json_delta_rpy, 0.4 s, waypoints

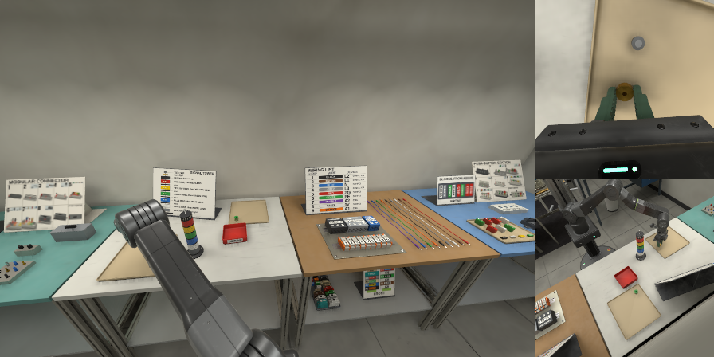R 618 457 818, 0 0 -100, -30 95 0, 25. Camera -76 -8 1528, 89 -11 -44, -12 -99 0

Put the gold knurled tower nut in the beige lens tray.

{"arm": {"position": {"x": -0.3, "y": -0.1, "z": -0.3}, "rotation": {"roll": 0.0, "pitch": 0.0, "yaw": 0.1}, "grip": 0.40}}
